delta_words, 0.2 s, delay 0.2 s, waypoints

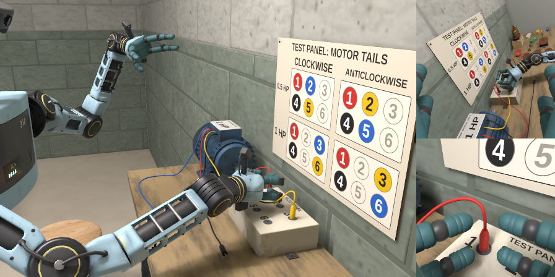R 148 384 862, 64 19 75, 76 -5 -64, 20, tips 19 -18 109, 19 18 109, -19 18 109, -19 -18 109. L -153 97 1141, 65 7 -76, -71 42 -57, 112, tips 19 66 131, 19 -66 131, -19 -66 131, -19 66 131. Base. Camera 1308, 0 30 95, 100 0 0

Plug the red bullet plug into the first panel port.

R left 50 up 13 near 62 tipnear 15 ccw 10 tipleft 4 open 1t500500500i500500500m500500500r500500500 L right 0 tipaway 0 B501500499
